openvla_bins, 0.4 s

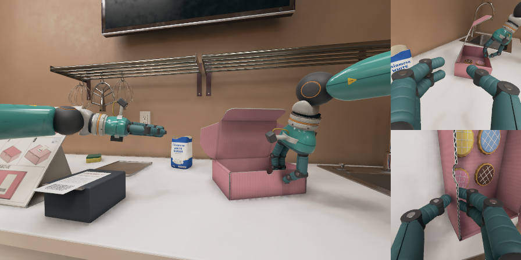R 249 125 406, -6 92 39, -15 -40 90, 5, tips 0 -16 146, 12 6 147, -12 6 147. L -113 5 455, 92 13 38, 38 2 -93, 34, tips 0 26 145, 12 -25 146, -12 -25 146. Base. Head 9 2. Camera 1108, 0 -100 -3

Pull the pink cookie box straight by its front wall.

128 128 128 128 128 128 0 128 153 113 128 108 116 128 108 117 128 128 128 128 128 128 69 128 128 128 128 128 128 128 128 128 128 128 128 128 128
